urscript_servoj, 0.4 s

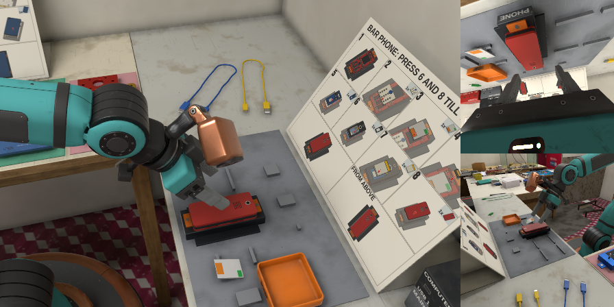R joints 26 -31 137 5 36 -8, 438 -168 88, 58 -22 -78, 36 93 0, 70. Camera 155 -583 649, 44 57 -69, 80 -60 1
servoj([0.4487, -0.5373, 2.3869, 0.0902, 0.6269, -0.1338])
rq_move(93)

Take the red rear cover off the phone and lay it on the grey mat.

servoj([0.4486, -0.5352, 2.3944, 0.0843, 0.6159, -0.1301])
